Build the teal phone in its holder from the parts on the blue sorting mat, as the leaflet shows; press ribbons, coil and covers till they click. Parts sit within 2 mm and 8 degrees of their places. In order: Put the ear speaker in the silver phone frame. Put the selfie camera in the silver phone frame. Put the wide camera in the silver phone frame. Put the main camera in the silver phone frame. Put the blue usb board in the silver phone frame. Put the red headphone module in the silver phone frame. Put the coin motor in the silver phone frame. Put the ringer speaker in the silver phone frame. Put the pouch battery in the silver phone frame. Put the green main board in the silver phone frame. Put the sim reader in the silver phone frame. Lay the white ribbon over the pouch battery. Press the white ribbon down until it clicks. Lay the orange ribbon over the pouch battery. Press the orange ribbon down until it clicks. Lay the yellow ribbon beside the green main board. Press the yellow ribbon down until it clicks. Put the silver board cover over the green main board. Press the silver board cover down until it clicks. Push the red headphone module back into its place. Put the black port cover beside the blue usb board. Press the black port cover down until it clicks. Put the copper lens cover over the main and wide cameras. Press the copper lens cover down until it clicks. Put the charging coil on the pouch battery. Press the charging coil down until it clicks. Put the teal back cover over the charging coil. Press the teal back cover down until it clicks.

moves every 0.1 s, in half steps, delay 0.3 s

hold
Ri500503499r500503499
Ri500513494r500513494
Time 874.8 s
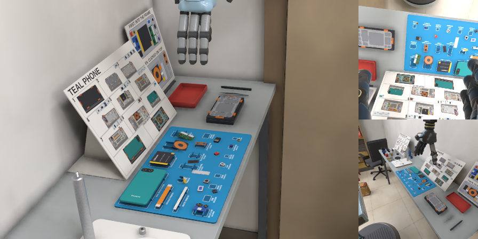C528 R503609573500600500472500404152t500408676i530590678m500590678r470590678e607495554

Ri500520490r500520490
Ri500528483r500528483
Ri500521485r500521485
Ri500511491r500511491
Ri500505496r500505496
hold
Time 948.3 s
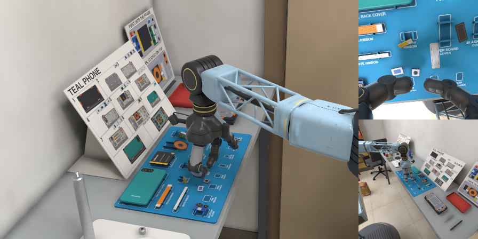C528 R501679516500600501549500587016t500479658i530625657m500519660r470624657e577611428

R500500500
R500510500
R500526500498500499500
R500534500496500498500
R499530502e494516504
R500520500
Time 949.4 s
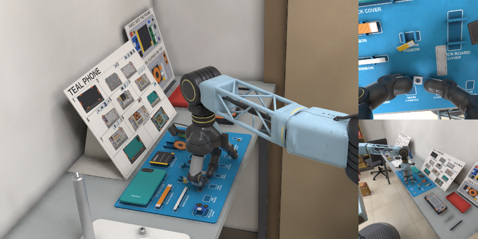C528 R501687516501600498549501587016t500479658i530625657m500519660r470624657e576614429

Rt500505500m500495500
Rt500505500
Rt500505500m500495500
Rt500504500m500495500
Rt500499499i500499501m500499499
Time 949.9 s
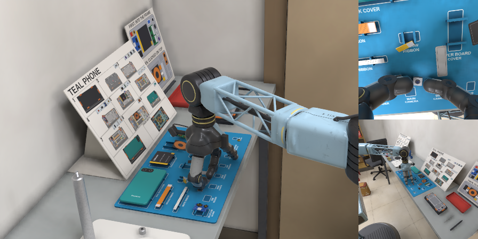C528 R501687516501600498549501587012t500481658i530625657m500517660r470624657e576614429

Ri500497502r500498502
Ri500497503r500497503
Rt500501499i500497502m500499499
Rt500501500i500498502
hold
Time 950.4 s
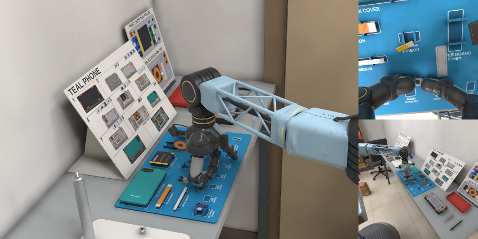C528 R501687516501600498549501587008t500483658i530623659m500514660r470624658e576615429

hold
R502488501
R502474505
R505460522e488482506
R507456546502498501500
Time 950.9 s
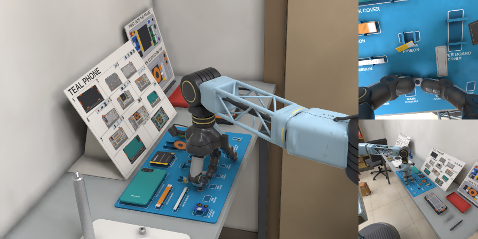C528 R501687516501600498549501587008t500483658i530621660m500514660r470621660e576615429

R513460575e462484524
R517464595502496501500e448486535
R521472610503496499500e436492547
R519476613504496500500e433492552
R520486616504496500500e433494557
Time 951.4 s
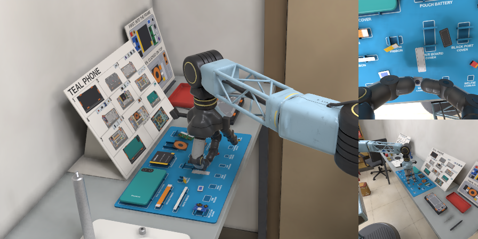C528 R503678526500600499548501588008t500483658i530621661m500514660r470621660e572610431

R521488614504494500500e434492559
R521490614504496500500e434494564
R520488616504496500500e433494570
R522496617504496500500e433504575
R520494616504496502500e434500582
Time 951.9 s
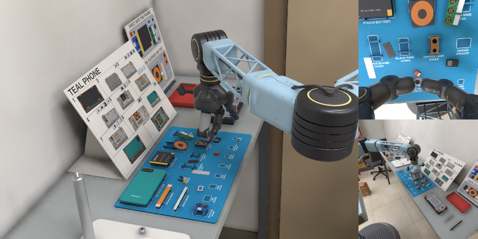C528 R508673555500600502543499590008t500483658i530621661m500514660r470621660e556608445

R520496616505496503500e439502582
R520500616504496502500e440502589
R520498616506494501500m500499500e444500593
R522504617e448504590
R521504614506496501500e453506593
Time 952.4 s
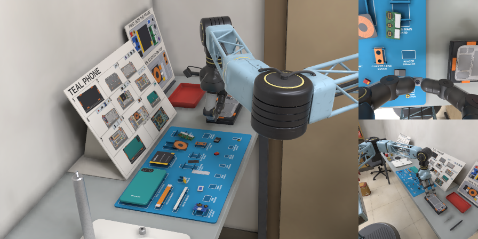C528 R513672584498600504540497592008t500483658i530621661m500514660r470621660e539607465

R521506614504496502500e456502596
R521512614504494502500e460510603
R521512614504496502500e464510603
R521518610505496503500e471510597
R519524600505496503500e477514593
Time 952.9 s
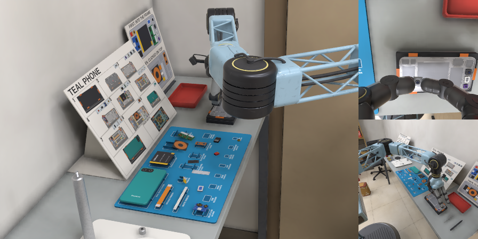C528 R518673613497600507536495593008t500483658i530621661m500514660r470621660e526607489

R511526574e485520568
R507524546
R504520520
hold
hold
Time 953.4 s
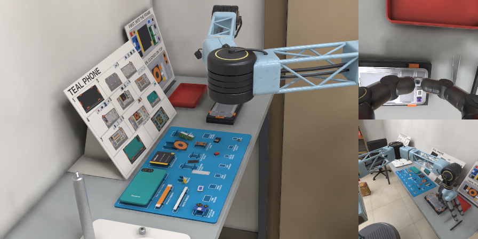C528 R522678637495600509533493594008t500483658i530621661m500514660r470621660e519609513

hold
hold
R498506499498498499500
R497512496
R497514496497498501500
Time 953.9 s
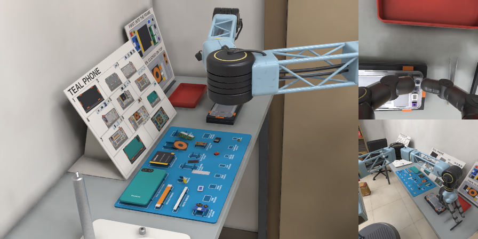C528 R523680638495599509533493594008t500483658i530621661m500514660r470621660e519611515

R498510499
hold
R502504501
hold
R502500496
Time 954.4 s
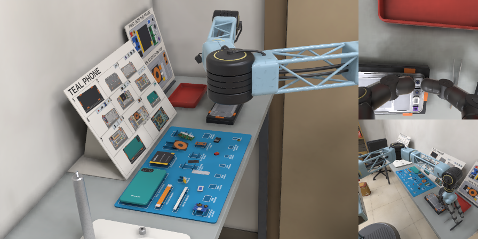C528 R522682638495600508532494595008t500483658i530621661m500514660r470621660e519611516

R503500495
R503500495498500499500
R501502498489500495500
R499502502482500491500e492496540
R498502504484500492500
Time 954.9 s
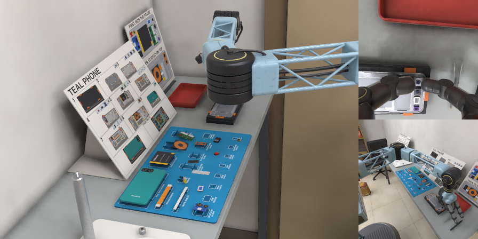C528 R523682637495600508532494595008t500483658i530621661m500515661r470621660e519611515

R498502504491500496500
Rt500499500i500501499m500499500r500501499
Rt500498500i500503497m500501500r500502498
Rt500497500i500504496m500503500r500503497
Rt500498500
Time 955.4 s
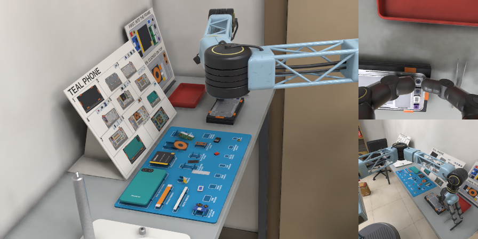C528 R523682637500600498532502595008t500483658i530621661m500514660r470621660e518610522

R500500500m500503500r500502498
Rt500499500
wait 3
R500484496m500499500
R498470486
R492462452500512500500e507480452
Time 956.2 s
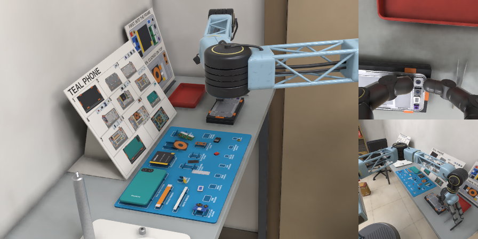C528 R523682637499600498532502595013t500481658i530625657m500517660r470625657e518610522

R485466420500524500500e514486416
R481472396500532500500e521490397
R481478387500536500500e528494387
R480488384500538500500e534498388
R478490383500536500500e539500386
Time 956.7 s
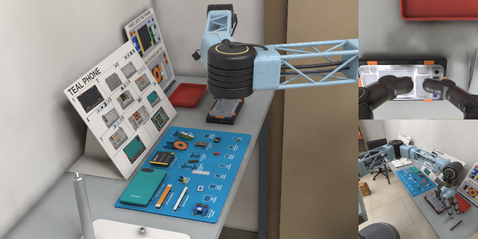C528 R520675626499600499542502591013t500481658i530625657m500517660r470625657e519606514

R480490384498536499500e544496390
R480492384498536499500e548500394
R480496384498538499500e553502399
R478494383500536500500e558502401
R480496384499536502500e563504406
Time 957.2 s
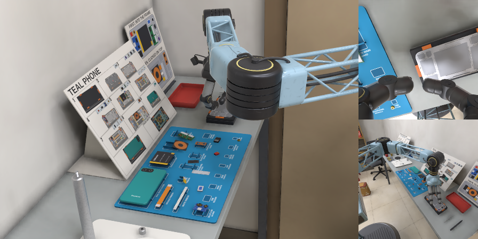C528 R516672597499600499569501573013t500481658i530625657m500517660r470625657e528605485

R480496384497536501500e565506407
R480498384497538501500e567506415
R477496385498536499500e568504417
R480502384498536499500e573508422
R478498383499536502500e573504431
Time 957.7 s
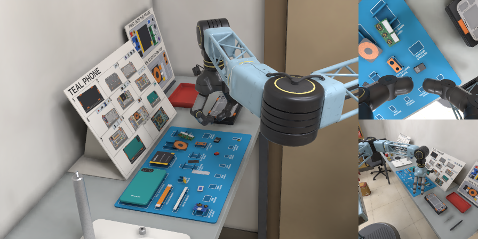C528 R510671568499600500588501547013t500481658i530625657m500517660r470625657e543607459

R480504384497536501500e575512432
R478500383497536501500e574504438
R480504384498536499500e570510447
R480504384498538499500e571508450
R477506385497538501500e569508453
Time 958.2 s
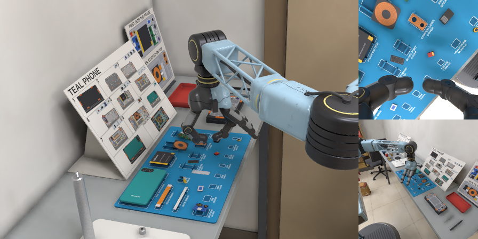C528 R505671539499600500599501516013t500481658i530625657m500517660r470625657e562609440

R477508385497536501500e564508460
R480508384497536501500e561506465
R480510384497536501500e560504467
R480514389497534501500e552506474
R481518400497532501500e546510478
